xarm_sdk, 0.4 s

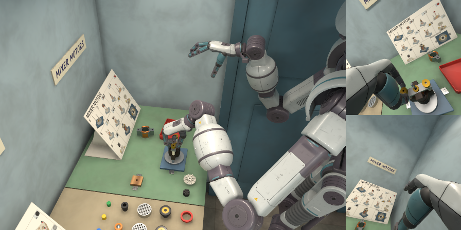R 628 -8 423, 54 21 -81, 82 9 57, 119, tips 21 -14 152, 30 130 154, 6 130 154. L 610 279 141, 0 0 -100, -86 -51 0, 7, tips 21 -38 153, 24 -77 155, 8 -54 84. Base. Camera 86 1158 1156, 40 -66 -63, -85 -52 1
right.set_servo_cartesian([627.8, -8.2, 422.8, 145.0, -7.2, 101.0])
right.set_gripper_position(850)
right.move_thumb(21.3, -13.6, 151.9)
right.move_index(29.9, 129.8, 153.5)
right.move_middle(5.8, 130.4, 154.5)
left.set_servo_cartesian([609.7, 279.3, 141.2, -179.9, -0.2, -59.2])
left.set_gripper_position(52)
left.move_thumb(20.7, -37.9, 152.6)
left.move_index(23.9, -76.8, 154.6)
left.move_middle(8.5, -54.4, 83.9)
base.move(0.0, 0.0, 0.0)

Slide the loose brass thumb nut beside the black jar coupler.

right.set_servo_cartesian([627.7, -7.9, 422.8, 145.0, -7.2, 101.0])
right.move_thumb(21.3, -13.5, 151.9)
right.move_index(30.0, 129.5, 153.6)
right.move_middle(5.7, 130.2, 154.5)
left.set_servo_cartesian([610.3, 279.0, 145.1, -179.9, -0.2, -59.3])
left.set_gripper_position(0)
left.move_thumb(23.9, -51.5, 148.8)
left.move_index(25.5, -63.8, 151.2)
left.move_middle(8.5, -54.4, 79.0)
base.move(-0.1, 0.1, 0.0)
